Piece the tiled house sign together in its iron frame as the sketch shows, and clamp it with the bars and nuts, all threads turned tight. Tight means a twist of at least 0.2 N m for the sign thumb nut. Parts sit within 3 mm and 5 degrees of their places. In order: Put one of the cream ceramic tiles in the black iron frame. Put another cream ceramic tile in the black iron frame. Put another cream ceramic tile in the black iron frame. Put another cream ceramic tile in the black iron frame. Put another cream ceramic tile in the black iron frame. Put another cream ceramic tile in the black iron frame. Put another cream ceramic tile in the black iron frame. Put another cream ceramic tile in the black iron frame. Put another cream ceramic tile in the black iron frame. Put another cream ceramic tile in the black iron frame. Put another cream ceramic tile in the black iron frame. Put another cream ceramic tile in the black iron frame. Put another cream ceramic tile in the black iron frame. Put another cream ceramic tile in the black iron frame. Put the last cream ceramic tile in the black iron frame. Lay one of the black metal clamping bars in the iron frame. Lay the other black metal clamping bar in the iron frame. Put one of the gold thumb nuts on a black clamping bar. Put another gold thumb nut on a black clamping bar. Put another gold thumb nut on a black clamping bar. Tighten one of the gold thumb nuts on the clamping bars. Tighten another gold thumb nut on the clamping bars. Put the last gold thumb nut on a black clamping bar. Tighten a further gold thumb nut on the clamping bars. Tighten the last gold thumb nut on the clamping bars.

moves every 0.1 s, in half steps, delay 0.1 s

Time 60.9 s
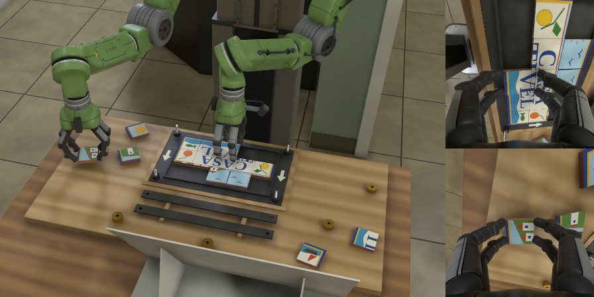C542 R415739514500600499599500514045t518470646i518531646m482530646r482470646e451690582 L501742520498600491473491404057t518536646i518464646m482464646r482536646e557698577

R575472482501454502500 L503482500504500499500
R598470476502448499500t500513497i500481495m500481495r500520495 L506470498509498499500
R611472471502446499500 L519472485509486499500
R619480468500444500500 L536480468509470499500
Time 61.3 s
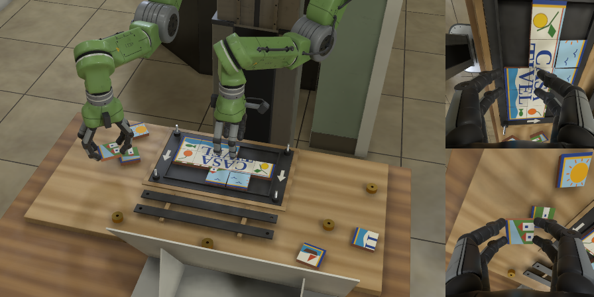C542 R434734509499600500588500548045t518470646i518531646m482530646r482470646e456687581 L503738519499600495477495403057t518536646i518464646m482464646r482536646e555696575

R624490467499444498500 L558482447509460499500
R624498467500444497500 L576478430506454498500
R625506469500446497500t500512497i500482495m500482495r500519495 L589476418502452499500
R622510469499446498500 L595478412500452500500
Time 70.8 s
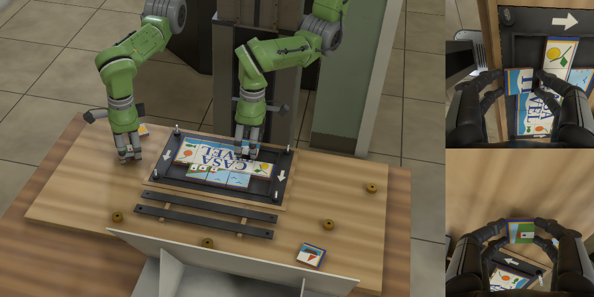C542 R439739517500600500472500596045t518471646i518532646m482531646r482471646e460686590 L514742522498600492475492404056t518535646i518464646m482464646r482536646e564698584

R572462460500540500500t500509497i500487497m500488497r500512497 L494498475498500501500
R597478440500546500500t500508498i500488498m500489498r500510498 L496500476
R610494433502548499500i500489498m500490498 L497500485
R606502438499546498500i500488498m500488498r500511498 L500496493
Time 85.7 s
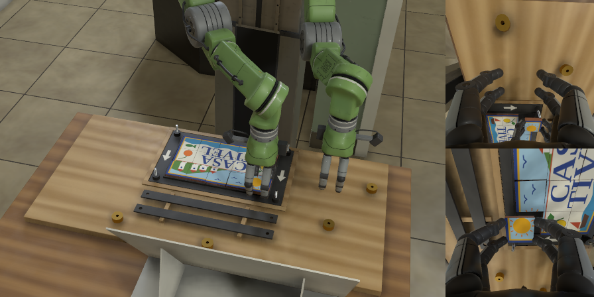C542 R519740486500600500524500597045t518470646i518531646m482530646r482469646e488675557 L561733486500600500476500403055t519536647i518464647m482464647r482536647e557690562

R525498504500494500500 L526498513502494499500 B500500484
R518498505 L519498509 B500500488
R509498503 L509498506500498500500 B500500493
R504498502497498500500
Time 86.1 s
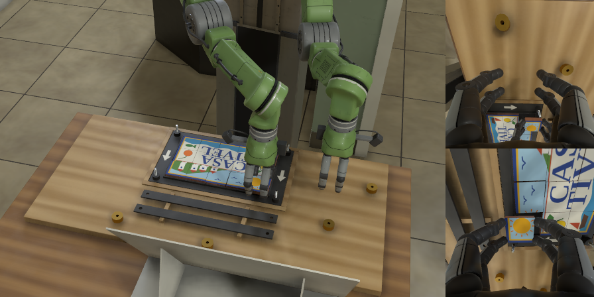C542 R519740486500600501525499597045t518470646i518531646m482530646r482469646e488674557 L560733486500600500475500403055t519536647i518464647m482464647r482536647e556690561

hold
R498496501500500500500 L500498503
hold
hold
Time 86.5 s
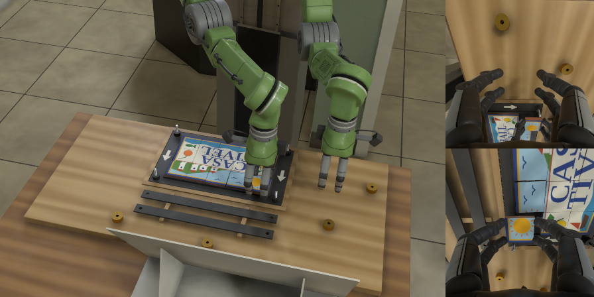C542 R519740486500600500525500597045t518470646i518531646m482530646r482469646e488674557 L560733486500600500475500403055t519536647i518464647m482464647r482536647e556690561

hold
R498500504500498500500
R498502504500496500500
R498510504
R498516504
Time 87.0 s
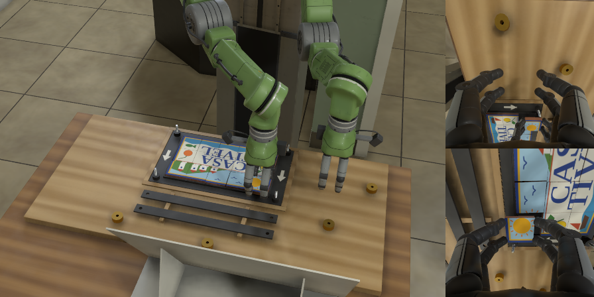C542 R519740486500600500523500597045t518470646i518531646m482530646r482469646e488674557 L560733486500600500475500403055t519536647i518464647m482464647r482536647e556690561

R496514505
R495506503
hold
hold
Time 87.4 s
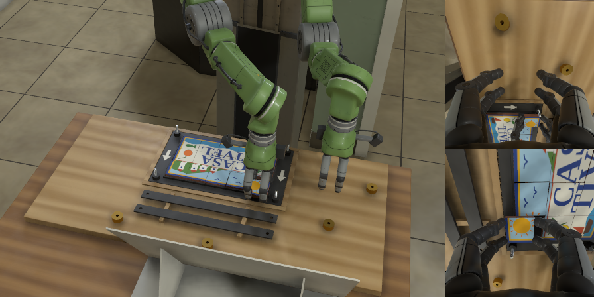C542 R518743486500600500523500597045t518470646i518531646m482530646r482469646e488675557 L560733486500600500475500403055t519536647i518464647m482464647r482536647e556690561

hold
Rt500506498i500491498m500491498r500508498
Rt500501500i500499500m500499500r500501500
Rt500499500i500501500m500501500r500499500
Rt500499500i500502500m500502500r500499500
Rt500498500i500502500m500502500r500498500
Rt500497500i500502500m500503500r500497500
R498496501508500497500t500497500i500502500
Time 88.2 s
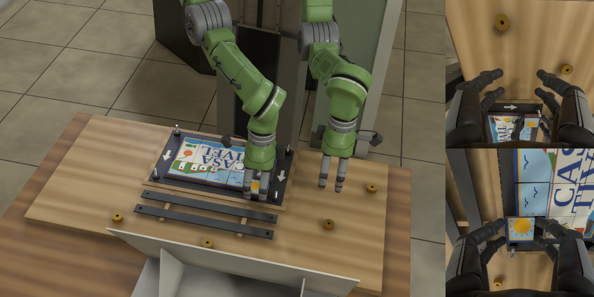C542 R518743486500600500523500597050t518468646i518534646m482533646r482467646e488675557 L560733486500600500475500403055t519536647i518464647m482464647r482536647e556690561

R500494503518500495500
R502492513m500502500
R506496525506500498500t500499500i500501500
R505498531
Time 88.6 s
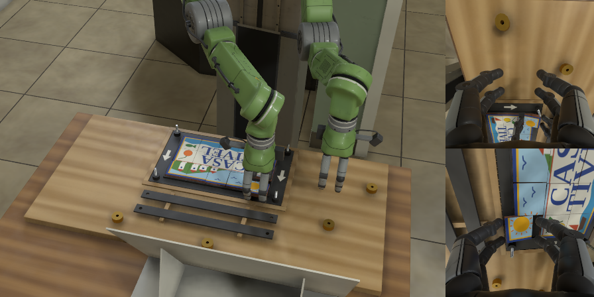C542 R519742488502600509523491597054t518465646i518535646m482535646r482465646e488672555 L560734486500600500475500403055t519536647i518464647m482464647r482536647e556690561

R504496527
R503498518
R501498509
R501484504496500501500
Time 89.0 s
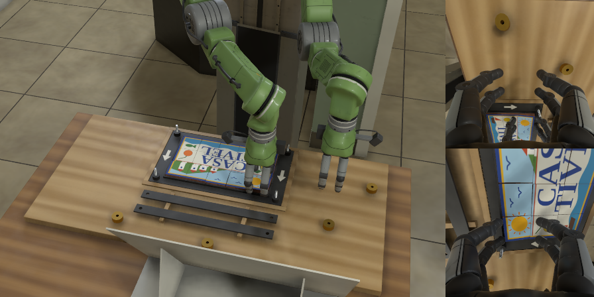C542 R520742492503600509523491597055t518464646i518535646m482536646r482464646e488674557 L560733487500600500475500403055t519536647i518464647m482464647r482536647e556690561

R500468503490500502500
R498460504490500502500
R495462503492500503500
R481470494494500502500
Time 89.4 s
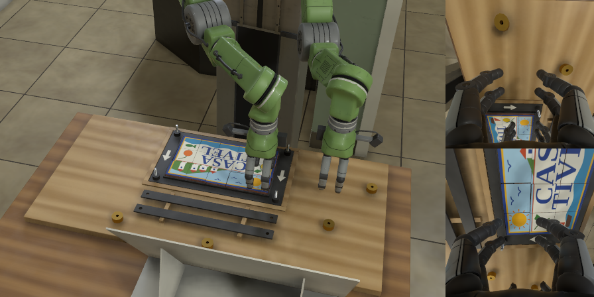C542 R520736492501600503523497597055t518464646i518535646m482536646r482464646e487676561 L560733486500600500475500403055t519536647i518464647m482464647r482536647e556690561

R458480478494500502500
R427488458
R401494442500502500500
R389510436500504500500
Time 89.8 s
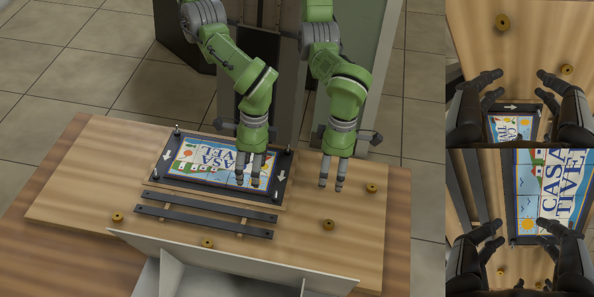C542 R509732485500600500523500597055t518464646i518535646m482536646r482464646e482674557 L560733486500600500475500403055t519536647i518464647m482464647r482536647e556690561

R394526440
R425526459
R460514481
R485506496
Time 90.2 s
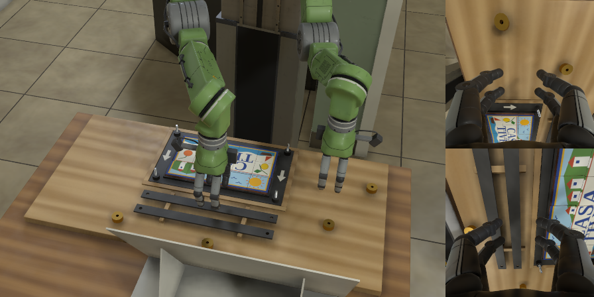C542 R490737474501600501525499597055t518464646i518535646m482536646r482464646e476670550 L560733486500600500475500403055t519536647i518464647m482464647r482536647e556690561

hold
hold
hold
R500500503t500502500i500498500m500497500r500503500
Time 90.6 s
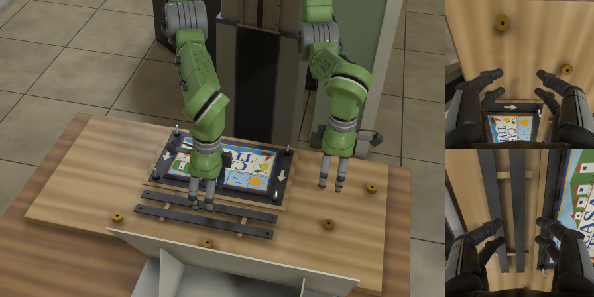C542 R489737474500600500525500597055t518464646i518535646m482536646r482464646e475670550 L560733486500600500475500403055t519536647i518464647m482464647r482536647e556690561

R500502503t500508500i500492500m500492500r500508500
Rt500512500i500488500m500488500r500512500
Rt500501500i500498500m500498500r500502500
R500498503t500506499i500491498m500491498r500509498
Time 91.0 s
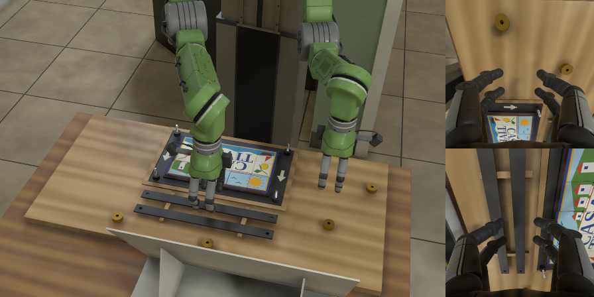C542 R489738473500600500525500597039t518473646i518528646m482528646r482472646e475671550 L560733486500600500475500403055t519536647i518464647m482464647r482536647e556690561

R500502503t500503500i500497500m500497500r500503500
R500516503i500495499m500495499r500505499
R500530503t500508498i500489497m500488497r500511497
R500530503t500500501i500500501m500500501r500500501
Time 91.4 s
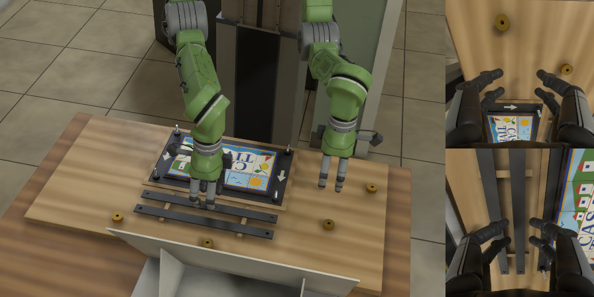C542 R489740473500600500525500597032t518476646i518523646m482524646r482477646e476671549 L560733486500600500475500403055t519536647i518464647m482464647r482536647e556690561

R500524503t500505499i500493499m500493499r500507499
Rt500497501i500505502m500505502r500495502
R498502504
Rt500497501i500505502m500505502r500495502
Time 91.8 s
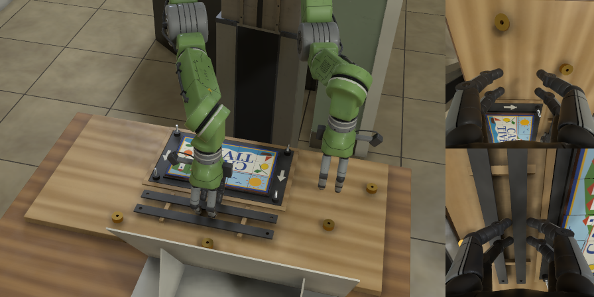C542 R489744473500600500525500597026t518479646i518520645m482520646r482480645e476671549 L560733486500600500475500403055t519536647i518464647m482464647r482536647e556690561

Rm500503501
Rt500502500i500498500m500498500r500502500
Rt500505500i500494500m500494500r500505500
hold
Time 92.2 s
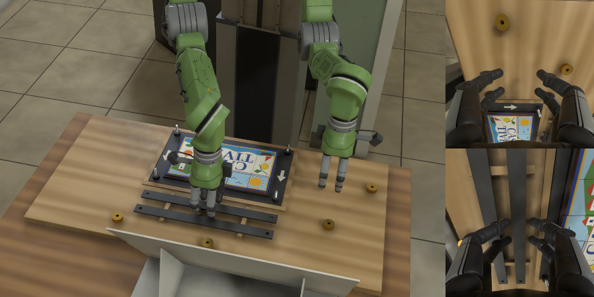C542 R489745473500600500525500597027t518478646i518522647m482521647r482478647e476671549 L560733486500600500475500403055t519536647i518464647m482464647r482536647e556690561

Rt500504500i500495500m500495500r500505500
Ri500497499m500496499r500504499
Rt500507497i500489495m500489495r500511495
Rt500513495i500481492m500481492r500519492
Rt500514494i500480491m500479491r500521491
R500494503i500481492m500480492r500520492
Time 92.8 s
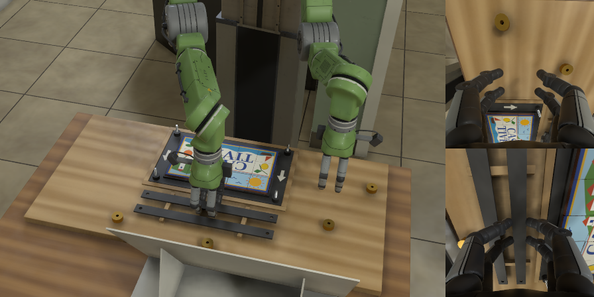C542 R489745473500600500525500597019t518482646i518517646m482517646r482482646e476672549 L560733486500600500475500403055t519536647i518464647m482464647r482536647e556690561

R500480503
R498462501m500481492
R498454501
R500456507
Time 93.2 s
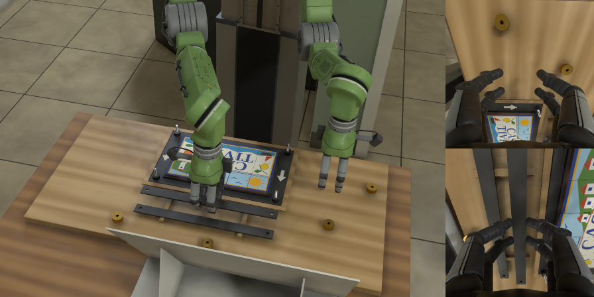C542 R489739473500600499525500597019t518482646i518517646m482517646r482482646e475671550 L560733486500600500475500403055t519536647i518464647m482464647r482536647e556690561

R503464522
R509472540
R513476564
R518472582
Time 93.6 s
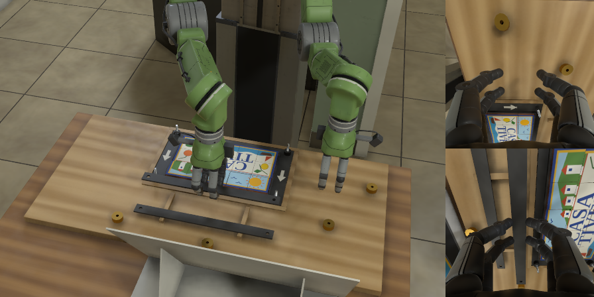C542 R491733481500600499525501597019t518482646i518517646m482517646r482482646e475675557 L560733486500600500475500403055t519536647i518464647m482464647r482536647e556690561

R521474597
R524478605
R526490607503500500500
R524502605
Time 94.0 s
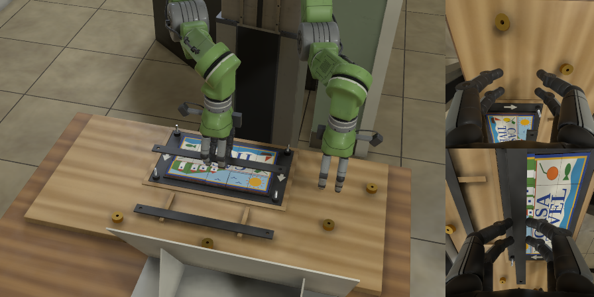C542 R496728502500600498525502597019t518482646i518517646m482517646r482482646e475682575 L560733486500600500475500403055t519536647i518464647m482464647r482536647e556690561

R524514605
R524522605
R522526594
R516524579
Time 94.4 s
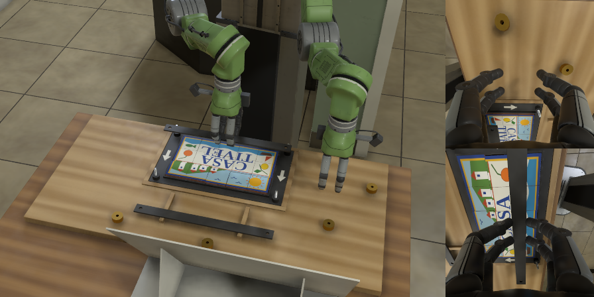C542 R501732522500600499525501597019t518482646i518517646m482517646r482482646e473688593 L560733486500600500475500403055t519536647i518464647m482464647r482536647e556690561

R511518554
R506512533
R503510515
R502510506
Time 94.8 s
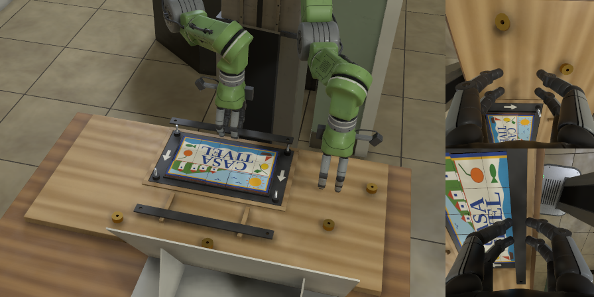C542 R503736530500600499525500597019t518482646i518517646m482517646r482482646e471691599 L560733486500600500475500403055t519536647i518464647m482464647r482536647e556690561

hold
hold
hold
hold
R501500502
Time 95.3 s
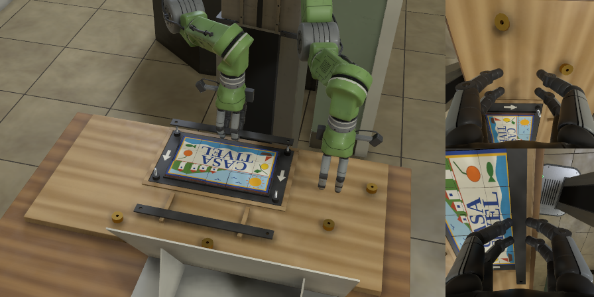C542 R503737530500600500525500597019t518482646i518517646m482517646r482482646e471691599 L560733486500600500475500403055t519536647i518464647m482464647r482536647e556690561

R503502500
R503506500
R501508502
R500510503
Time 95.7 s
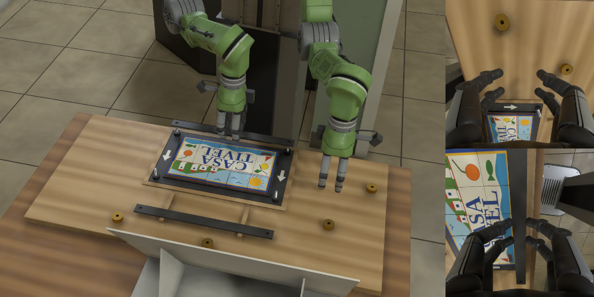C542 R503738530500600500525500597019t518482646i518517646m482517646r482482646e471691598 L560733486500600500475500403055t519536647i518464647m482464647r482536647e556690561

R500510503
R500514503
R500516503
R500510503
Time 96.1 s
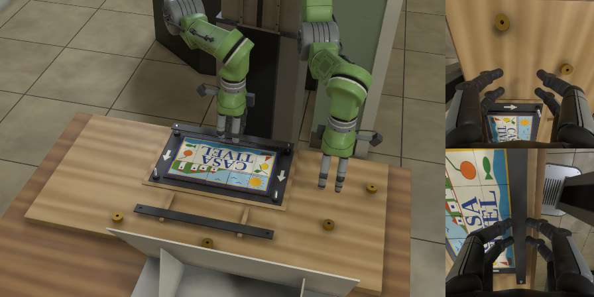C542 R503741530500600500525500597019t518482646i518517646m482517646r482482646e471693599 L560733486500600500475500403055t519536647i518464647m482464647r482536647e556690561

hold
hold
R500502503t500507498i500491497m500490497r500510497
R500502503500498500500t500501500i500499500m500499500r500501500
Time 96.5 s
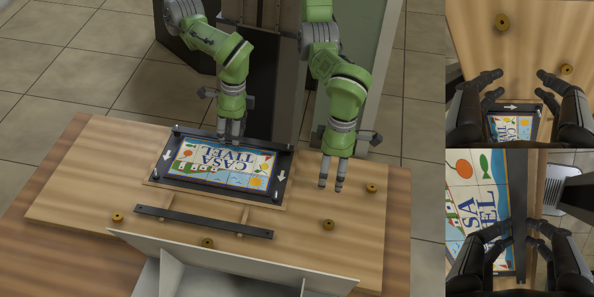C542 R503742530500600500525500597019t518482646i518517646m482517646r482482646e471693599 L560733486500600500475500403055t519536647i518464647m482464647r482536647e556690561

Rt500499500i500501500m500501500r500499500
Rt500498500i500501500m500501500r500498500
Rt500497500i500501500m500502500r500498500
R498500504500502500500t500497500i500502499m500502499r500497500
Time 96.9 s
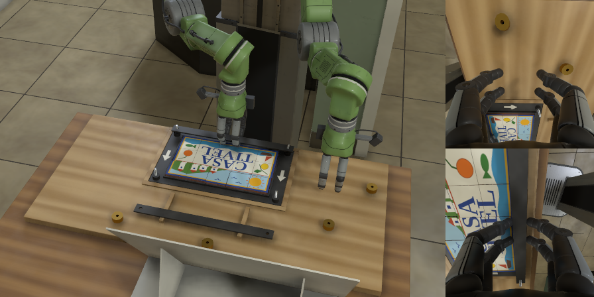C542 R503742530500600500524500597022t518481646i518519646m482519647r482481646e471693599 L560733486500600500475500403055t519536647i518464647m482464647r482536647e556690561

R498486504t500497500
R497472500t500497500r500497500
R493470483t500499500i500502500m500502500
R488476462i500502501m500502501r500499501
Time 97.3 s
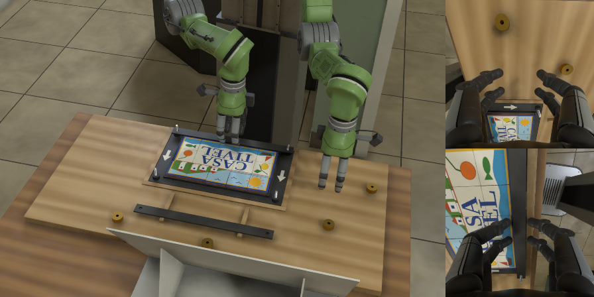C542 R503738529500600499525501597027t518478646i518521645m482521646r482478646e471691597 L560733486500600500475500403055t519536647i518464647m482464647r482536647e556690561

R481474435t500499501i500502501m500502501r500499501
R475470415
R469470400m500501500
R467476394
